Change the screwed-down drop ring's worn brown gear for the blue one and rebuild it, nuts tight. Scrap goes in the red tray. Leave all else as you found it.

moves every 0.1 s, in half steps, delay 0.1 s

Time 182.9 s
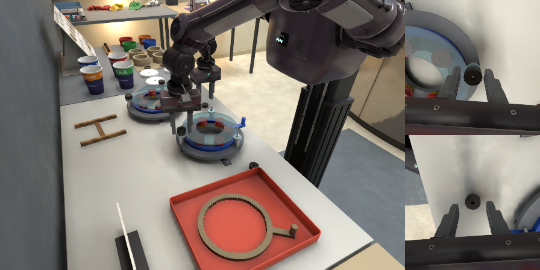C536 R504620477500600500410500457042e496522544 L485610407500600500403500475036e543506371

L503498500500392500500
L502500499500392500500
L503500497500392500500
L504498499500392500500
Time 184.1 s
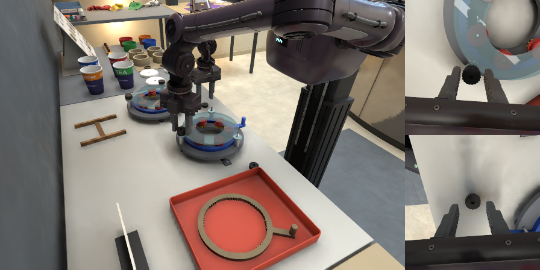C536 R504620477500600500410500457042e496522544 L485610407500600500593500463036e543516366

L504500499500392500500e498498504
L503498500500392500500e497500505
L503498500500392500500e497506503
L504500499500392500500e497506503
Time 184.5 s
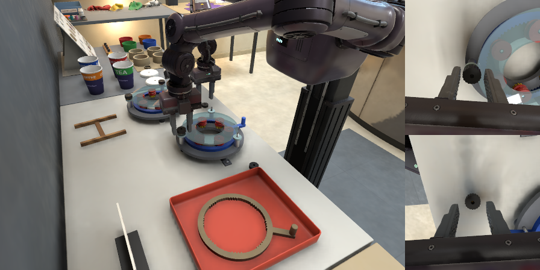C536 R504620477500600500410500457042e496522544 L485610407500600500590500544036e543516366

L503500497500392500500e498500504
L502498499500392500500e498504501
L503498500500392500500e498502501
L504498499500392500500
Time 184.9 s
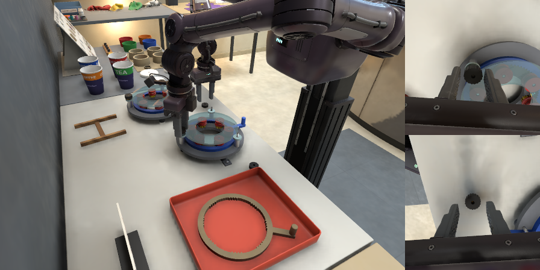C536 R504620477500600500410500457042e496522544 L485610407500600500527500596036e543517366

L503498500500398500500e496520498
L503500497500438500500
L502498499498480501500
hold
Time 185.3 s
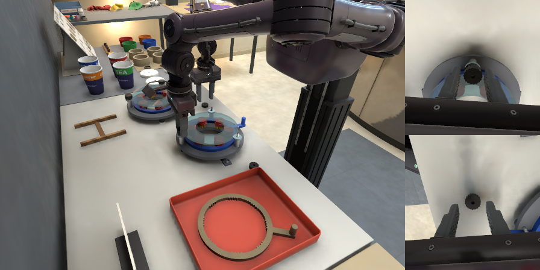C536 R504620477500600500410500457042e496522544 L485610407500600500460500592036e542519365

L504498499500500500473
L504500499
hold
hold
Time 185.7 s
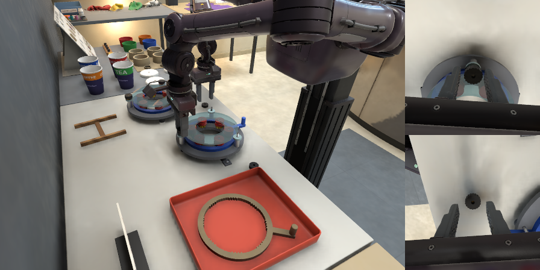C536 R504620477500600500410500457042e496522544 L485610407500600499459501591036e542519365

hold
hold
L503498497500508500500
L503498497500546500500
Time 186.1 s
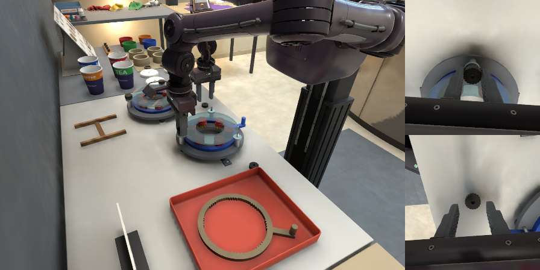C536 R504620477500600500410500457042e496522544 L485610407500600500459500591026e542519365

L503498497500588500500
L503498497500606500500e500474513
L503498497500608500500
L503498497500608500500e500470518
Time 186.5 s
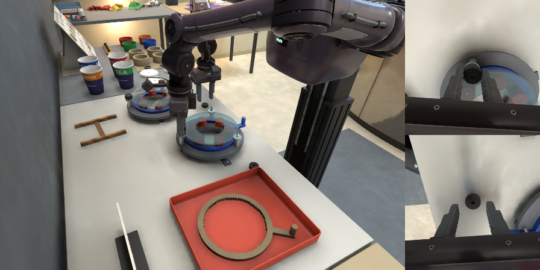C536 R504620477500600500410500457042e496522544 L485610407500600500514500599026e543516366

L503498497500610500500
L504498499500608500500
L504498499500608500500e501472520
L504498499500610500500
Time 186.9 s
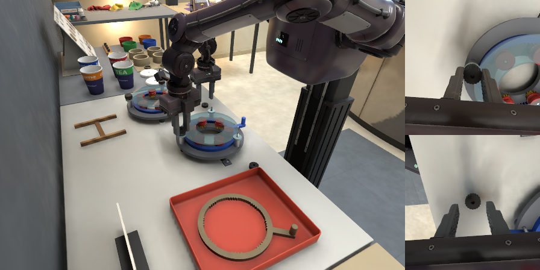C536 R504620477500600500410500457042e496522544 L485610407500600500583500556026e543509369

L504498499500608500500e500470528
L504498499500608500500e498480523
L504498499500608500500e497494513
L504498499500608500500e498500507
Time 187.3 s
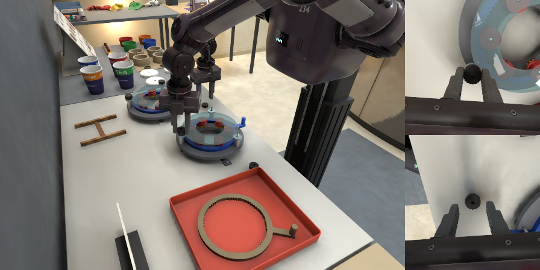C536 R504620477500600500410500457042e496522544 L485611407500600500597500476026e544503374

L506498500500608500500e495504504
L507498499499608498500e495506504
L507498499499610498500e497504505
L507498499500610500500e497502505
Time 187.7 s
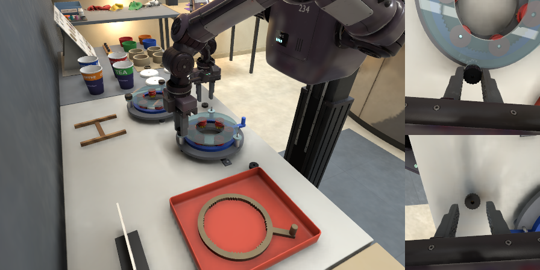C536 R504620477500600500410500457042e496522544 L485611407500600500548500412026e544503374

L506498498500608500500e495502504
L506498498499608498500e495504504
L506498498499608498500e497504505
L506498498500608500500e498502504
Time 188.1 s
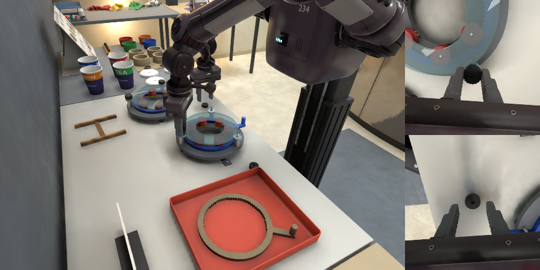C536 R504620477500600500410500457042e496522544 L485611407500600500466500406026e544503374

L507498496500608500500e497504503
L507498496500608500500e497504503
L506498495500608500500e497502505
L505498496498608501500e497502505
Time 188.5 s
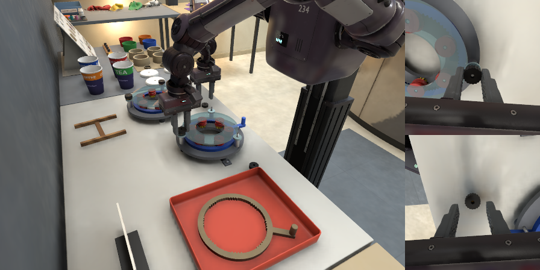C536 R504620477500600500410500457042e496522544 L485611407500600500407500462026e544502374

L505498496498608501500
L505498496498608501500
L505498496498600501500
L505498496498562501500
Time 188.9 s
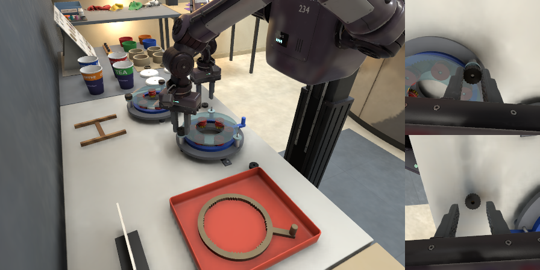C536 R504620477500600500410500457042e496522544 L485611407500600500410500544026e544500377

hold
hold
hold
L505498496500498500510
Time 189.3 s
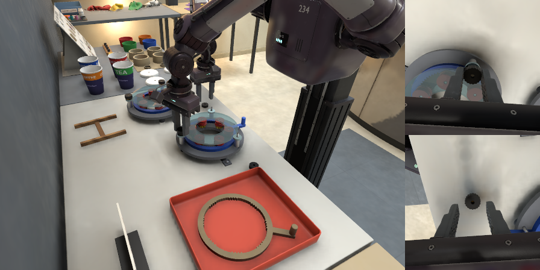C536 R504620477500600500410500457042e496522544 L485611407500600500425500567026e545498379

hold
hold
hold
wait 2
L501498502498476501500
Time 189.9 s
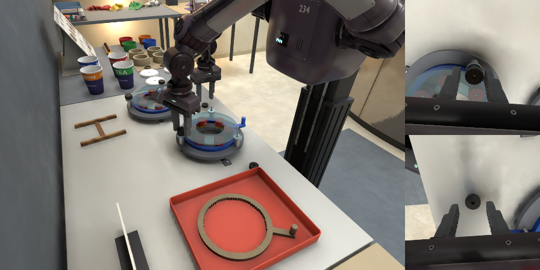C536 R504620477500600500410500457042e496522544 L486611406500600500425500566036e545498379

L501500502498432501500
L503500500500400500500
L503500497501392502500
L502498499501392502500
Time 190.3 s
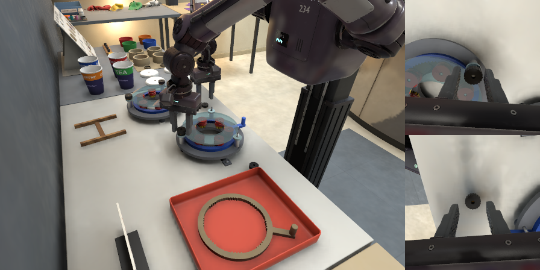C536 R504620477500600500410500457042e496522544 L485611407500600499404500527036e544501376

L503498500500392500500
L503498500500392500500
L503498500500392500500
L504500499500392500500
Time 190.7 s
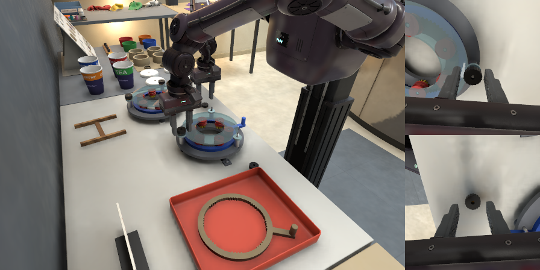C536 R504620477500600500410500457042e496522544 L485611407500600500416500446036e543508370

L503500497500392500500
L502498499500392500500
L503498500500392500500e495526494
L503500500498392501500e497514497
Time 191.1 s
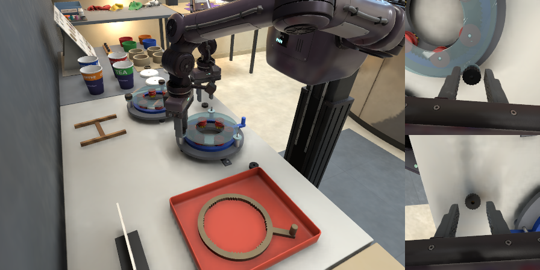C536 R504620477500600500410500457042e496522544 L485611407500600500483500401036e543515367

L503500500498392501500e495508504
L504498499500392500500e498500504
L504498499500392500500e498504501
L503498500500392500500e497500505
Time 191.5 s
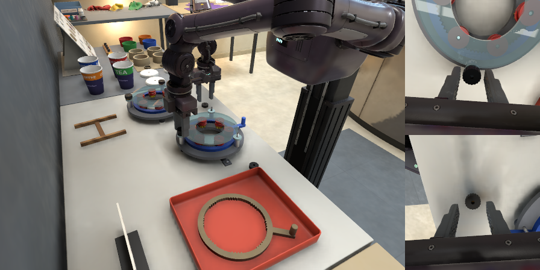C536 R504620477500600500410500457042e496522544 L485611407500600500562500422036e543517366

L503500500500392500500e497500505
L502498499500392500500e498504501
L503498497500392500500e498498504
L504498499500392500500e497500505
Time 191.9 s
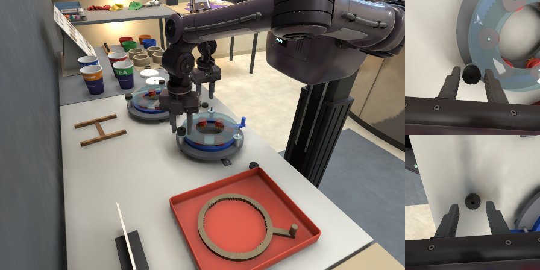C536 R504620477500600500410500457042e496522544 L485611407500600500600500494036e542517366

L503498500500392500500e498500504
L503500500500392500500e498506501
L503498500500392500500e497504503
L503498497500392500500e497502503
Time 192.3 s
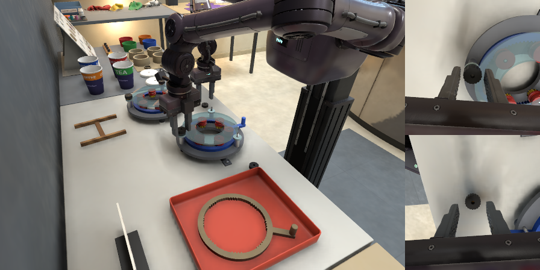C536 R504620477500600500410500457042e496522544 L485611407500600500572500570036e543517366

L503500497498392501500e498504501
L503500500500392500500
L503498500500392500500e499522493
L503498497500416500500
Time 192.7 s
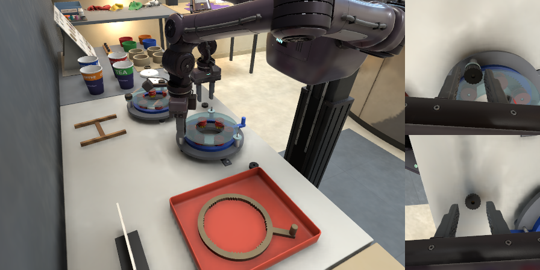C536 R504620477500600500410500457042e496522544 L485611407500600500496500600036e542518365

L503500497500460500500
hold
L503498500
L503498500501500502473
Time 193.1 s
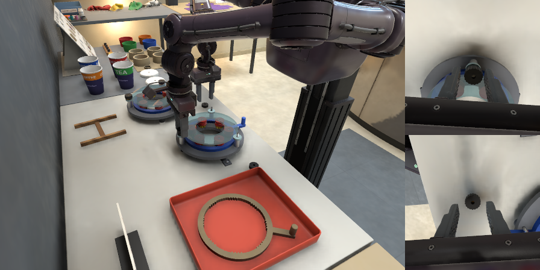C536 R504620477500600500410500457042e496522544 L485611407500600500459500591036e542521365

hold
hold
hold
hold
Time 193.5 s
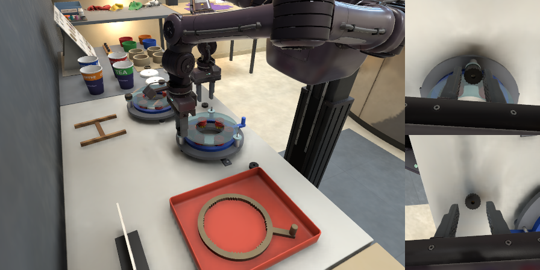C536 R504620477500600500410500457042e496522544 L485611407500600501459499591027e543521364

hold
L503498497500526500500
L503498497500570500500
L503498497500600500500e497474515
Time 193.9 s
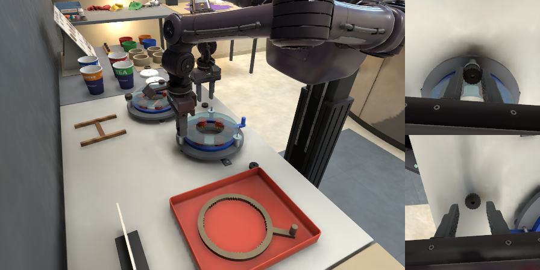C536 R504620477500600500410500457042e496522544 L485611407500600500466500594026e542520364

L503498497498608501500
L503498497498608501500
L504498499500608500500e500470518
L504498499500608500500
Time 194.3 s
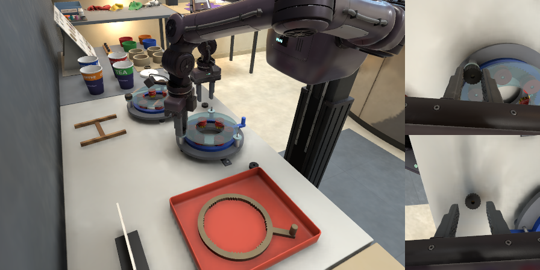C536 R504620477500600500410500457042e496522544 L485611407500600500544500590026e543515367

L504498499500608500500
L504498499500608500500e500472521
L504498499500610500500
L504498499500610500500
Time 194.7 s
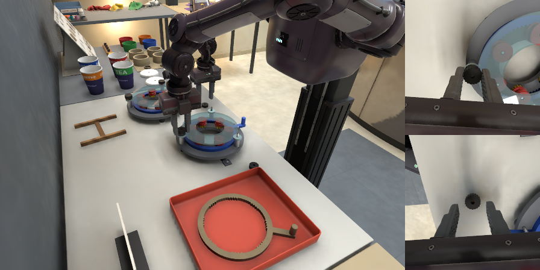C536 R504620477500600500410500457042e496522544 L485611407500600500596500528026e543508370

L504498499500608500500
L504498499500608500500e501484517
L506498498500608500500e499496508
L506498498500608500500e498502504
